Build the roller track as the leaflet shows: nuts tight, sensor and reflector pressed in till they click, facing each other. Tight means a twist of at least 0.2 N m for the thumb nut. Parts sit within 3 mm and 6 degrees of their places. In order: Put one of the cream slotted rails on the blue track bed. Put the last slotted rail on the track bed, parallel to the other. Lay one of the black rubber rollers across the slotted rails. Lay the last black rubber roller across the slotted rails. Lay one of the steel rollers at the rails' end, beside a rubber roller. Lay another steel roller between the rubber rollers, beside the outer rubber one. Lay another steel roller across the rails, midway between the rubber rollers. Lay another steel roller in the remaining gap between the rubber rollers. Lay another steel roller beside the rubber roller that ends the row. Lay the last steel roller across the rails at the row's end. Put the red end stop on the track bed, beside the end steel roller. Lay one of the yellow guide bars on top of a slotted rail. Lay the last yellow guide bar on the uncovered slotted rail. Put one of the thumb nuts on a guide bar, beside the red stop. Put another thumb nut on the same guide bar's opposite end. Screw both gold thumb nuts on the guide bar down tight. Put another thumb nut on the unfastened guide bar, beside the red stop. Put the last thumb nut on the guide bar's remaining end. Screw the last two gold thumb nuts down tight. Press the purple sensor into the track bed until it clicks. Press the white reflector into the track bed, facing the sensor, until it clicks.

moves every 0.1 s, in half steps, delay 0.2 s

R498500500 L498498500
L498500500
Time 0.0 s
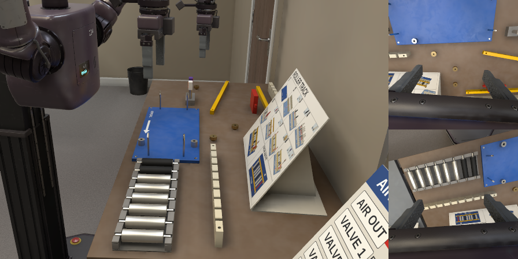C524 R482559472500600500514500599110e413493438 L514572575500600500514500599110e457502624

hold
Re507492495 Le506494503
Re510486490 L496500501e509488506
R496500501e511484486 Le509484506
Re511484486 Le511484504
Re513480486 Le513482506
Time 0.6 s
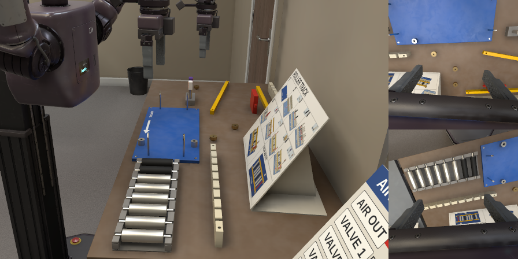C524 R482559472500600500514500599110e414491436 L514572575500600500514500599110e459499625

Re513478486 Le513480506
Re513476486 Le513478504
Re515476486 Le513476504
R498500500e515474486 Le513476504
Re516472489 Le516476503
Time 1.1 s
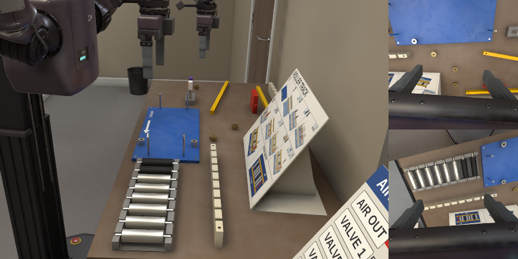C524 R482559472500600500514500599110e417485432 L514572575500600500514500599110e461493627

Re516472489 Le516474503
Re516472491 Le514474503
Re516474493 Le514476501
Re515476495 Le512480500
Re513478496 Le513482498
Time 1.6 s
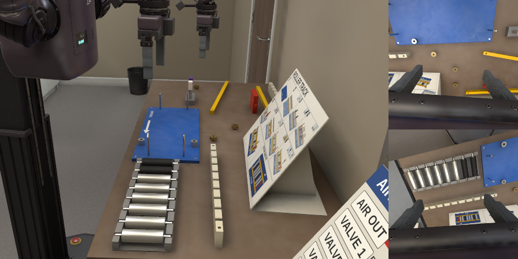C524 R482560472500600500514500599110e420477429 L514572575500600500514500599110e464486629

Re513482496 L498498502e511484498
R498496502e513486498 Le509486498
Re510488500 L498496500e509490498
Le507494497
hold
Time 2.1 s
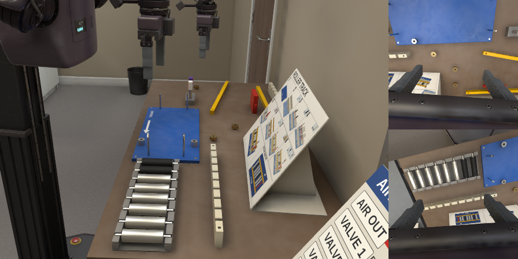C524 R482559472500600500514500599110e422473427 L514572575500600500514500599110e466482629

hold
B500500501
B500500510
B500500526
R498498502 B500500540
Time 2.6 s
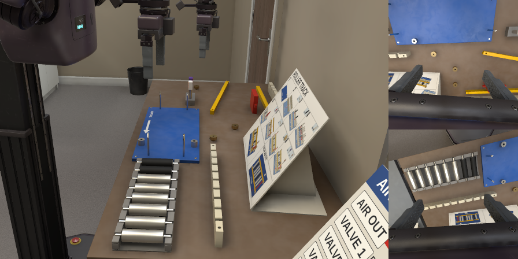C524 R483559472500600500513500599110e424472428 L514572576500600500513500599110e466482630

B500500543
B500500533
B500500515
hold
hold
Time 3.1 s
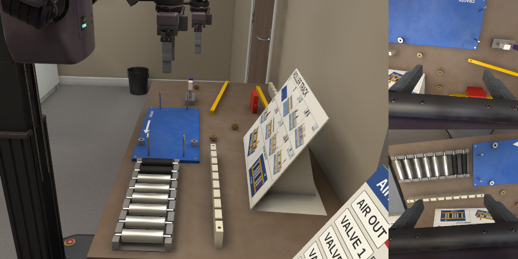C524 R490559485500600500501500600110e437472432 L508572591500600500500500600110e454482638

L497498495
hold
hold
hold
L507496520
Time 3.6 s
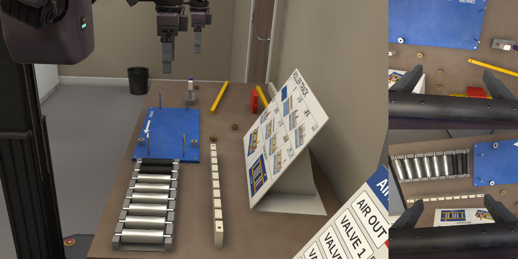C524 R490559484500600500501500600110e436472432 L508572590500600500501500600110e454482638

L517494538
L528492556
L536490572
L539490578e498500502
L538490580e503498496
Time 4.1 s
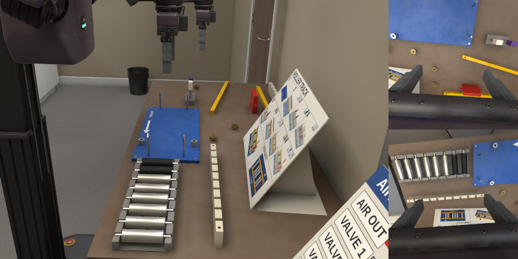C524 R490559484500600500501500600110e436472432 L515571602500600500501500600110e453483640

L539488576e507500493
L536490572e512502490
L526492556
L517494538
L507496520
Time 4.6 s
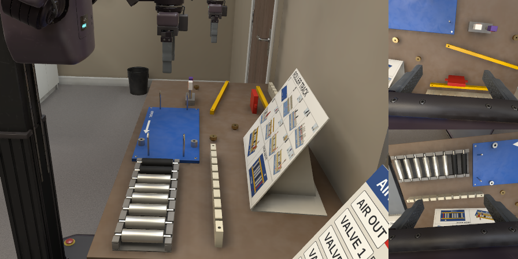C524 R490559484500600500501500600110e436473432 L525568622500600499501501600110e453483640

hold
hold
hold
L498498498
hold
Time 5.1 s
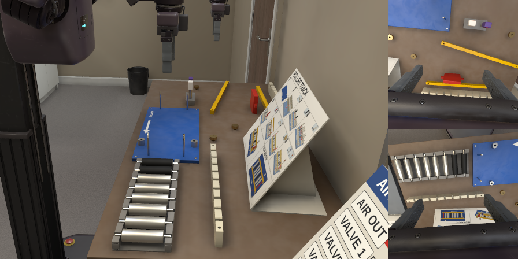C524 R490559484500600500501500600110e436472432 L527568624500600500501500600110e454483639

hold
R499498496
R500496488500502498500
R503494482503504496500
R506490477503504496500e487500492
R508488469503504496500e481498492
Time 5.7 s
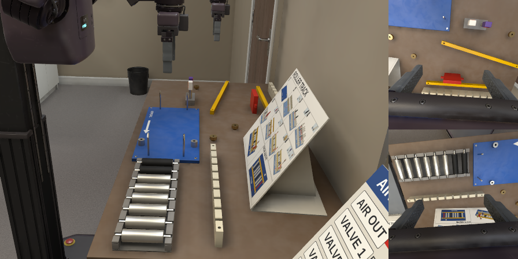C524 R490559482501600500502500600110e435473430 L527568624500600500501500600110e454483639

R509488463505506495500e476502487
R510488457505506493500e473506483
R511486451505506493500e471508480
R510486447507508493500e467512478
R508488443508508491500e464518477
